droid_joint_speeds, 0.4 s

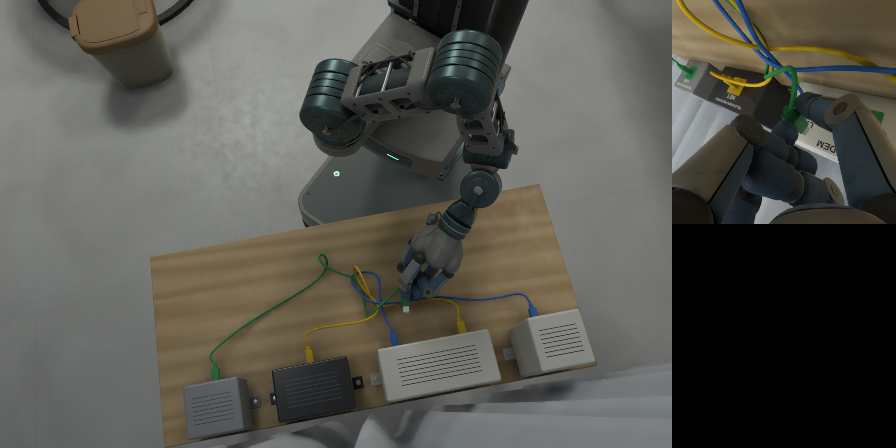R joints 2 -111 43 125 57 25 18, 404 278 94, 83 -5 -56, 20 96 21, 0, tips 0 22 127, 26 0 164, 0 -18 95, 3 0 148. Torso joints 563. Base. Camera 632 345 1211, -23 -23 -95, -59 81 -5

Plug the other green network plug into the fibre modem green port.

[-0.25, 0.31, 0.33, -0.24, 0.00, -0.14, -0.42, 1.00, 0.000, 0.000, 0.000, 0.000, 0.000, 0.000, 0.000, 0.000, 0.000, 0.000, 0.000, 0.000, 0.000, 0.000, 0.000, 0.000]
